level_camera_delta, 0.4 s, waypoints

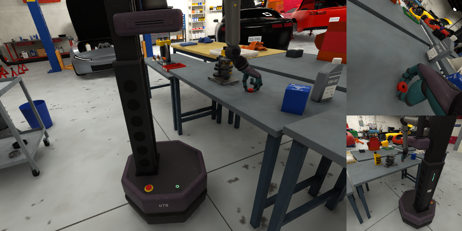R 402 374 957, 0 100 0, 99 0 -11, 25, tips 15 26 124, 23 65 125, 6 66 125, -9 41 57, -21 40 52. Base. Camera 1059, -3 47 88, 100 7 0

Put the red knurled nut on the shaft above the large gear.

R500496500500500500485t500511497i500495499m500494498r499503498l500501499 B500500500
